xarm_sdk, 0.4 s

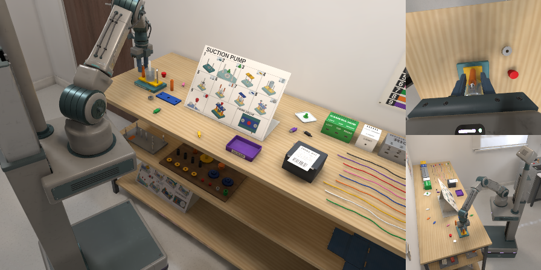R 476 436 83, -1 -1 -100, 95 32 -1, 33. Base. Camera -116 -840 751, 49 61 -62, 81 -58 7
arm.set_servo_cartesian([476.1, 436.2, 83.0, -179.3, 0.2, 108.8])
arm.set_gripper_position(255)
base.move(0.0, 0.0, 0.0)

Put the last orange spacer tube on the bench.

arm.set_servo_cartesian([476.1, 435.5, 81.8, -179.4, 0.2, 108.8])
arm.set_gripper_position(0)
